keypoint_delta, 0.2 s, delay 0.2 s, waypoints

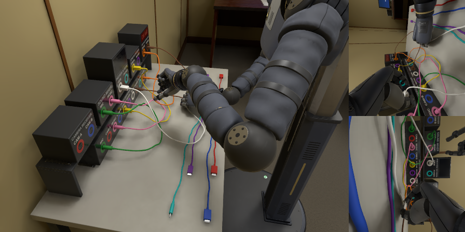R 50 656 930, -40 61 68, -92 -26 -31, 8, tips 15 30 124, 15 63 125, 6 44 69, -10 41 61, -21 40 55. L -59 493 762, -74 66 14, -19 1 -98, 18, tips 15 -24 124, 16 -70 126, 6 -44 74, -10 -40 66, -21 -39 59. Base. Camera 673, 0 61 79, 100 0 0

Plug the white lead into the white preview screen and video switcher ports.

R487501495515501504529511508t502503500i500497501m500500500r500499500l500500500 L500501500499500496500500505t500500500i500500500m500500500r500499499l500500500 B500500500
